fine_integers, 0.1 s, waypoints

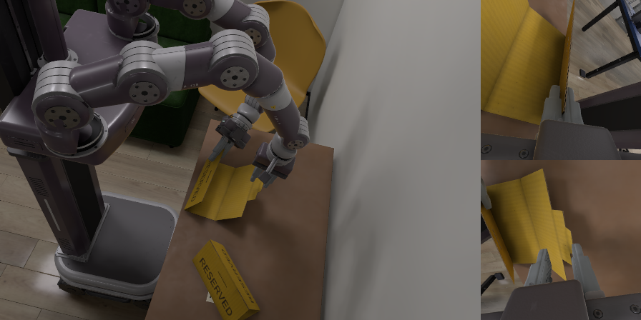R 475 -39 133, -19 3 -98, 97 -12 -20, 29. L 331 58 45, -40 -80 -45, -83 11 54, 5. Base. Camera 410 -709 1083, 0 60 -80, 98 17 13
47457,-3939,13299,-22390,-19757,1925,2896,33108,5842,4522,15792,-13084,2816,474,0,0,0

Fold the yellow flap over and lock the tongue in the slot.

48103,-3889,11298,-22198,-19594,2150,2196,32986,5753,4190,15810,-13206,2902,41,5,0,1
